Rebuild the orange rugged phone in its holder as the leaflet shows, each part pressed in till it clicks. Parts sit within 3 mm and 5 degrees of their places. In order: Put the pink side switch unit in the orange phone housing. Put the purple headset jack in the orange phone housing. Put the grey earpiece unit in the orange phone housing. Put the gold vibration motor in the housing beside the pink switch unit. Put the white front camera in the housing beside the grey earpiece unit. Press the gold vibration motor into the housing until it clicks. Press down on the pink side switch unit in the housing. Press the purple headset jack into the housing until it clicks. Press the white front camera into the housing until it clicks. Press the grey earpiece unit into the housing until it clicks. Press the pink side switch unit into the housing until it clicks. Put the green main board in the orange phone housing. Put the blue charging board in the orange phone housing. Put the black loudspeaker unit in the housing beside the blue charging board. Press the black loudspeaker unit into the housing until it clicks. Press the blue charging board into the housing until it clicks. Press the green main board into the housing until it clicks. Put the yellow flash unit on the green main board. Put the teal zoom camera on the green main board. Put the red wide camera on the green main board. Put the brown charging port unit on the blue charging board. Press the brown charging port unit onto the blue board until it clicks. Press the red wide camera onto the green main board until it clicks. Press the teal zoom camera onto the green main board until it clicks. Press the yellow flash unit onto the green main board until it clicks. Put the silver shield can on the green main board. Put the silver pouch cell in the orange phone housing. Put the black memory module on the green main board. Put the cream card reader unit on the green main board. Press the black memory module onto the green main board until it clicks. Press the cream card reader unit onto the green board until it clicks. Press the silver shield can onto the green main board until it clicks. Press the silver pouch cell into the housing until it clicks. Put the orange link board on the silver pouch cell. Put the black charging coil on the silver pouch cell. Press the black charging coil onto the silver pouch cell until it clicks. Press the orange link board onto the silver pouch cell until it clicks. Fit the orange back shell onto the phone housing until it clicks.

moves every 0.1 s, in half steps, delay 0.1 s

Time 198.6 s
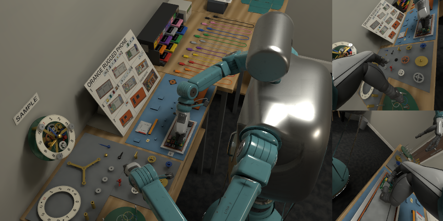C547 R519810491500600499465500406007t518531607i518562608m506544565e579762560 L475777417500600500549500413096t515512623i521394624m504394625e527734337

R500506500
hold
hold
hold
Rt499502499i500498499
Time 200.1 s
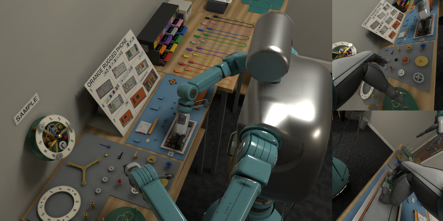C547 R519811491500600500465500406013t518527607i518566608m506543572e580762560 L476777417500600500549500413096t515512623i521394624m504394625e527734337

hold
Rm500500501
R500496500
R500488500
R500480500
R500472500
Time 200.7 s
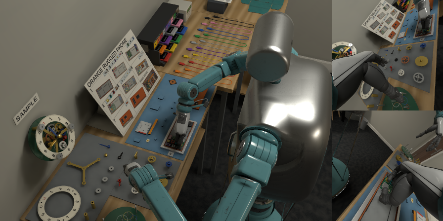C547 R519810491500600500465500406013t518527607i518566608m506543574e579762560 L476777417500600500549500413096t515512623i521394624m504394625e527734337

R500470500
R500474500
R500482500
hold
R500498500
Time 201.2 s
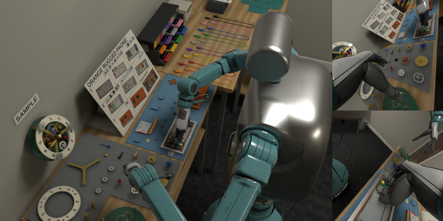C547 R519803491500600500465500406013t518527607i518566608m506543574e578759562 L476777417500600500549500413096t515512623i521394624m504394625e527734337

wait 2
Rt500500501i499501502m500500501
Rt500494508i499509510m499501511
Rt501480517i500524517m498510532
Rt500469515i502531513m498539546
Rt498469507i504524505m499559536
Ri504511500m500543516
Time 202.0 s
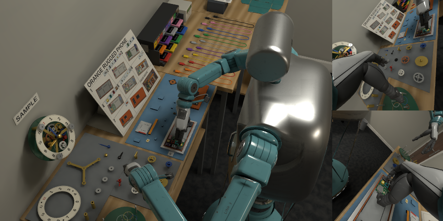C547 R519803491500600500465500406065t518502625i518597626m504567618e578759562 L476777417500600500549500413096t515512623i521394624m504394625e527734337

Rt498491498i502506498m500525501
Rm500511500
Rm500507500
R496500502t499509501i500492501m500492500
R485500506i500490502m500489500
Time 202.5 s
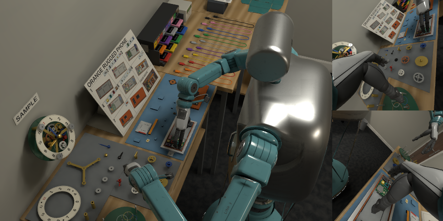C547 R519803491500600500465500406096t515488623i521605624m504605625e578759562 L476777417500600500549500413096t515512623i521394624m504394625e527734337

R473500513t500509501i500492501m500489500
R457500522t500506500i500495500m500495500
R442500528502502499500t500504500i500496500
R428500536t500505501m500499500
R421500539t500501500
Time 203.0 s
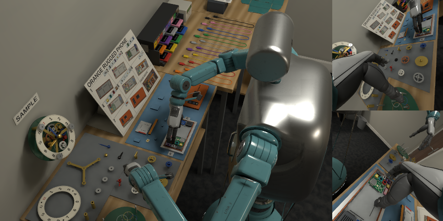C547 R510803496501600500464500407078t515500624i521593625m504593625e573758560 L476777417500600500549500413096t515512623i521394624m504394625e527734337

R417500541
R417500541501502502500
R417500541
R423500538
R434500534500502500500
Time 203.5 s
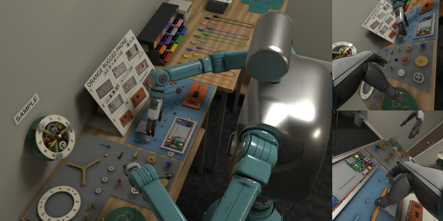C547 R488803506501600500464500407076t515501624i521593626m504592625e560753553 L476777417500600500549500413096t515512623i521394624m504394625e527734337

R446500527
R461500520
R476500514501502502500
R486502508
R493504503
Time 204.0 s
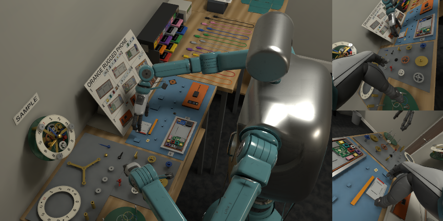C547 R475803513500600500463500407076t515501624i521593626m504592625e550747544 L475777417500600500549500413096t515512623i521394624m504394625e527734337

R496502502
hold
hold
hold
hold
R500512500
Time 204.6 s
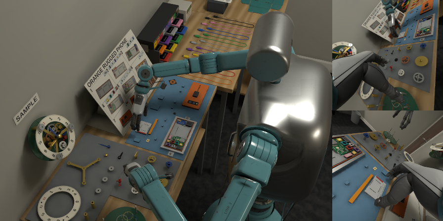C547 R474804514500600500462500407076t515501624i521593626m504592625e550747544 L476777417500600500549500413096t515512623i521394624m504394625e527734337

R500522500
R499528498
R500526500
R500522500
R500518500
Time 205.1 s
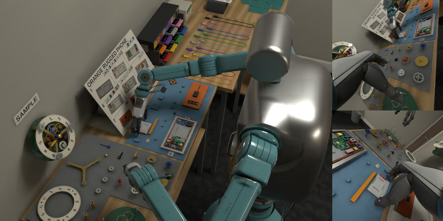C547 R474809514500600500462500407076t515501624i521593626m504592625e549748541 L476777417500600500549500413096t515512623i521394624m504394625e527734337

R500512500
R500506500
hold
R500502500
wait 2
Rt500506500i500496500m500495500
hold
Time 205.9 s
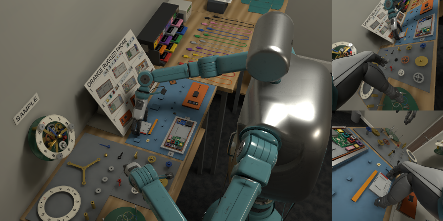C547 R474812514500600500462500407075t515502624i521592626m504592625e549749540 L476777417500600500549500413096t515512623i521394624m504394625e527734337

R500502500502502499500t500505500i500496500m500495500
Rt500505500i501496500m500495500
Rt500500501i501496500m500495500
Rt500499500i500496500m500495500
Ri500501500m500495500
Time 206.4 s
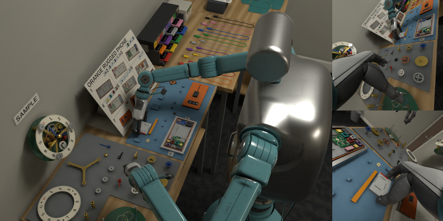C547 R474812513500600500462500408065t515507625i521586625m504587625e549749540 L476777416500600500549500413096t515512623i521394624m504394625e527734337

Rt500498500m500495500
Rt500499500m500495500
Rm500495500
Rm500495500
Rm500499500
Rt500504500i500498500m500499500
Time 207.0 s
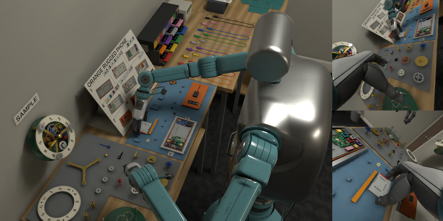C547 R474812513500600500462500408066t515505624i521588625m504584625e549749540 L476777417500600500549500413096t515512623i521394624m504394625e527734337

Rt500508500i500495500m500498500
Rt500508500m500497500
Rt500508500i500495500m500495500
Rm500494500
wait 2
R501496502m500495499
R503488501
R510478498
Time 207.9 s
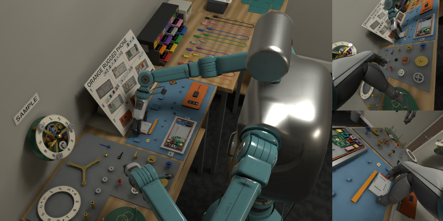C547 R474811514500600500462500408062t515507624i521584626m504584625e550749541 L475777417500600500549500413096t515512623i521394624m504394625e527734337

R526472494e525502540
R546468490e541508557
R566468486
R584478483
R596486480
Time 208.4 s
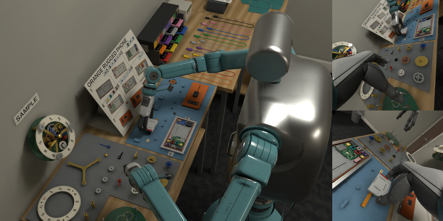C547 R483804512500600501461501408062t515507624i521584626m504584625e558751552 L476777417500600500549500413096t515512623i521394624m504394625e527734337

R600494480
R598498481
R586500482
R569500484
R551502488
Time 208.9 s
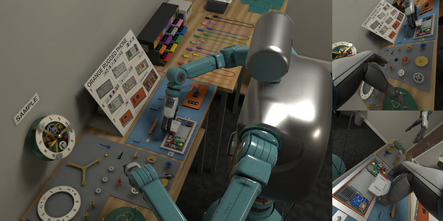C547 R510803506500600501461501408062t515507625i521584626m504584625e580756566 L476777417500600500549500413096t515512623i521394624m504394625e527734337

R536504492499498498500
R522504495
R513504499
hold
hold
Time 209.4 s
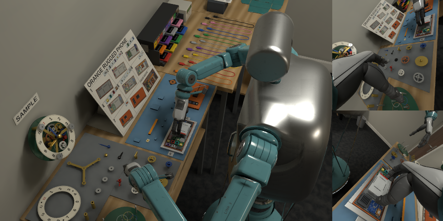C547 R518803505500600500462501407062t515507624i521584626m504584625e583756567 L476777417500600500549500413096t515512623i521394624m504394625e527734337

hold
hold
R500500500
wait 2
R499510498
R499518498
R501518497498500501500
R500514500
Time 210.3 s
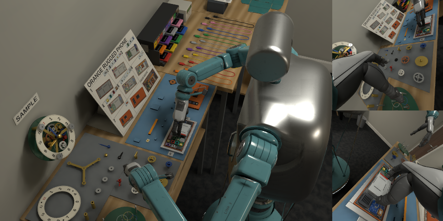C547 R518805505500600500462501407062t515507625i521584626m504584625e583757567 L476777417500600500549500413096t515512623i521394624m504394625e527734337

R500510500
R500506500
hold
hold
Rt500504500i500498500m500498500
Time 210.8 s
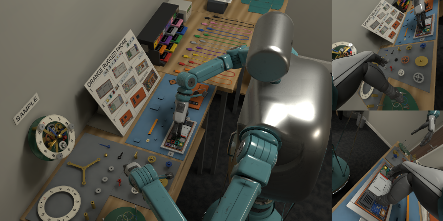C547 R518808505500600500462500407062t515506624i521584626m504584625e584758566 L476777417500600500549500413096t515512623i521394624m504394625e527734337

Rt500499500i500499500m500499500
Ri500501500m500501500
Rt500499500i500502500m500502500
Rt500498500i500503500m500503500
Rt500497500i500503500m500504500
Rt500495500i500506500m500509500
Rt500497500m500510501
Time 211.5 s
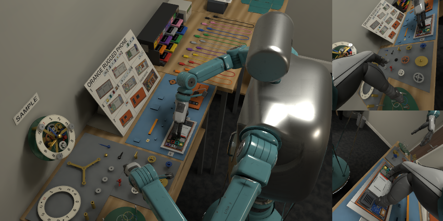C547 R518808505500600500462500407069t515503624i521588626m504587625e584758566 L476777417500600500549500413096t515512623i521394624m504394625e527734337

Rt500499500m500504500
hold
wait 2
R500496500
R500490500
R500484500
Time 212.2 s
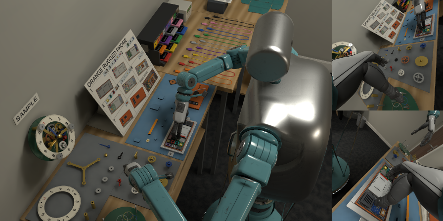C547 R518807505500600500462500407076t515501624i521592626m504593625e584757567 L476777417500600500549500413096t515512623i521394624m504394625e527734337

R500482500
R500484500
R500488500
hold
R500498500
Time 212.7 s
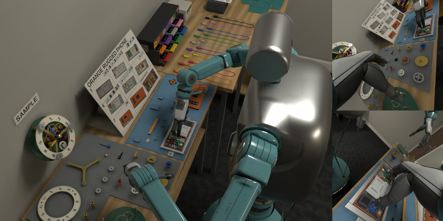C547 R518803504500600500462500407076t515501624i521592626m504593625e584756567 L476777417500600500549500413096t515512623i521394624m504394625e527734337

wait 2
Ri499501500m500499500
Rt500497500i498505500m500488499
Rt500492500i496509500m501462481
Rt500489499i495511498m501456462
Rt500490498i496508498m501469458
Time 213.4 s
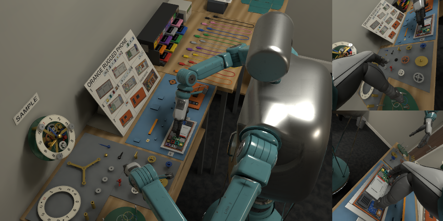C547 R518803505500600500462500407070t515493624i517602625m505555605e584756567 L476777417500600500549500413096t515512623i521394624m504394625e527734337

hold
Rm501497490
Rm501499494
hold
R499500503500504500500t501511502i500495502
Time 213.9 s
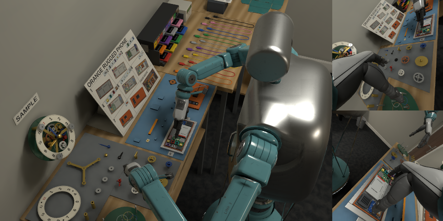C547 R518803504500600500462500407072t515488623i515605624m506543577e584756567 L476777417500600500549500413096t515512623i521394624m504394625e527734337

R498500505500512500500t501516502i500490502
R499500509500522500500t500515498i500488501
R500500515500530500500t500512492i500488496e520494511
R497500519500534500500t500512485i500490492m500501499
R495500524500536500500t500510485i500489484
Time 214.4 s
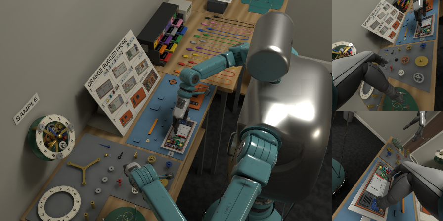C547 R517803508500600500443500418039t516510616i515586622m506543575e588756569 L476777417500600500549500413096t515512623i521394624m504394625e527733337

R494500526500538500500t501510490i501489486
R494500528500538500500t501511495i501490491
R494500528500536500500t501510498i501490497
R494500528500536500500t501510500i501490500
R496502528500536500500i501495500
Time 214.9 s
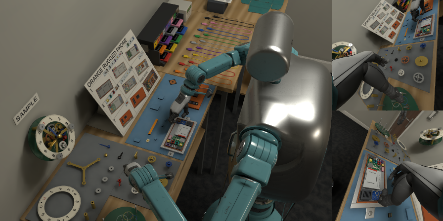C547 R516803514500600499421500439017t517525606i517570608m506544574e593756570 L476777417500600500549500413096t515512623i521394624m504394625e527734337

R496500528501538502500i501495500
R496500528501538502500t500498500i500496500
R494500528502536499500t500499500i500497500
R494500526500536500500t500501500
R494500526500536500500t500500499i500497499
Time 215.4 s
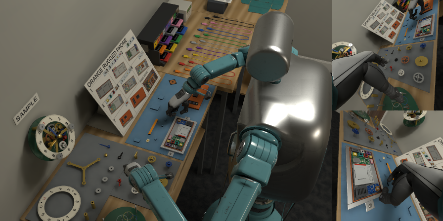C547 R514803523500600500404500473010t517529607i518564608m506544574e598759570 L475777417500600500549500413096t515512623i521394624m504394625e527734337

R494500528500536500500t500501500i500499500
R496500528500538500500t500501500
R496500528500538500500i500501500
R495500526502536499500
R494502526502536499500
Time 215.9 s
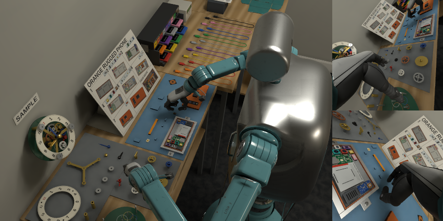C547 R513803529500600499400500505008t517531607i518563608m506544574e600761568 L476777417500600500549500413096t515512623i521394624m504394625e527734337

R496508521500536500500
R496512517500534500500
R498514512500530500500
R499514507502522499500
R500512504502512499500
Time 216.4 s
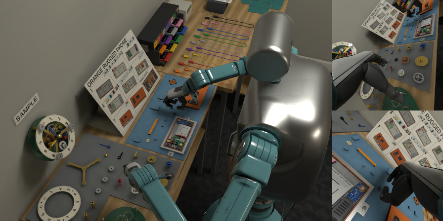C547 R512806534500600499406500535008t517531607i518563608m506544574e599766563 L476777417500600500549500413096t515512623i521394624m504394625e527734337

R499506503500506500500
hold
hold
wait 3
R499512498500496500500
R499524498500494500500e503498503
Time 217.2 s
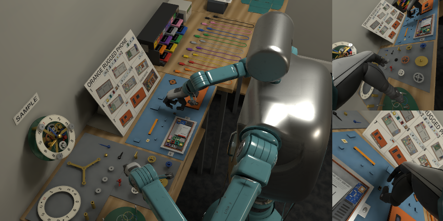C547 R512807535500600500408500538008t517531607i518563608m506544574e599768561 L476777417500600500549500413096t515512623i521394624m504394625e527734337

R499530498
R498528501
R499526498
R502520499
R500512500
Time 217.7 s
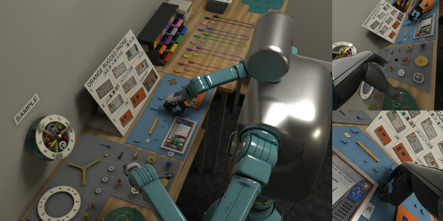C547 R512814534500600500407500536008t517531607i518563608m506544574e600769560 L476777417500600500549500413096t515512623i521394624m504394625e527734337

R500508500
hold
hold
hold
Rt500505500i500495500
hold
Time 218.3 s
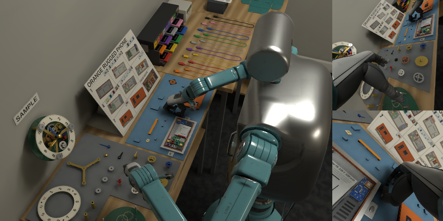C547 R512816534500600500407500536008t517531607i518563608m506544574e600769560 L476777417500600500549500413096t515512623i521394624m504394625e527734337

Ri500495500
Ri500495500
Rt500497499i500499499
Rt501500498i501498498m500500499
Rt501502498i501498498m500500497
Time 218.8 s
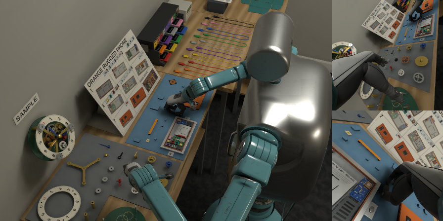C547 R512816534500600500407500536002t517534607i518558608m506544574e600769560 L476777417500600500549500413096t515512623i521394624m504394625e527734337

Rt501503499i501497499
Rt500503499m500500497
Ri500496499m500500497
Rm500500497
Rt500504498m500500497
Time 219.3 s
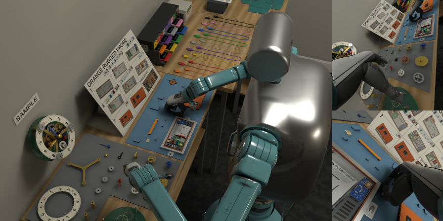C547 R512816534500600500407500536002t518534606i519557608m507544570e600769560 L476777417500600500549500413096t515512623i521394624m504394625e527734337

hold
R500496500m500500497
R500490500
R500482494
R498476484
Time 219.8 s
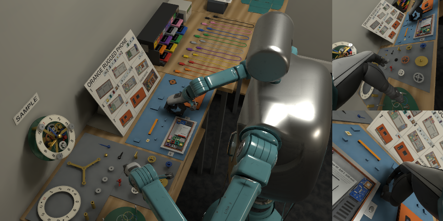C547 R512815534500600500407500536002t518534606i518557608m507544565e600769560 L476777417500600500549500413096t515512623i521394624m504394625e527734337

R497472467
R498468447500502500500
R497474430
R495486415500502500500
R496494406502502499500e458526444
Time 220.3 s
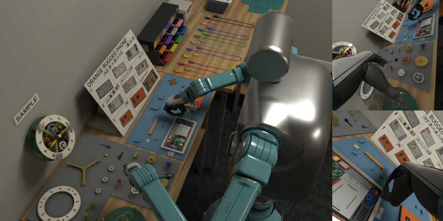C547 R511807521500600500407500537002t518534606i518557608m507544565e592773552 L476777417500600500549500413096t515512623i521394624m504394625e527734337

R495498405e458524439
R497500413500502500500e464520439
R497500425e471516445
R496500443500504500500e478512457
R499502460
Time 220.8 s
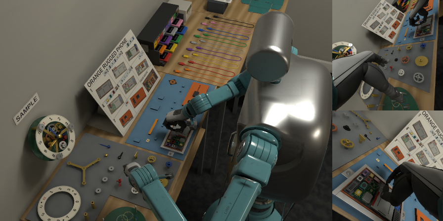C547 R510807500500600500408500539002t518534606i518557608m507544565e584778540 L476777417500600500549500413096t515512623i521394624m504394625e527734337

R498502475
R500504485
R500504494
hold
hold
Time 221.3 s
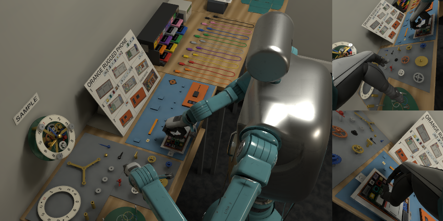C547 R510808493500600500408500540002t518534606i518557608m507544565e582779534 L476777417500600500549500413096t515512623i521394624m504394625e527734337

R500500500
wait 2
R499508498
R498516496498502501500
R499516498
R500512500
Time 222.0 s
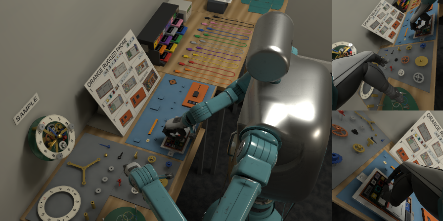C547 R510810493500600500409500541002t518534606i518557608m507544565e583779534 L476777417500600500549500413096t515512623i521394624m504394625e527734337

R500510500
hold
R500502500t500503498i501495497
hold
hold
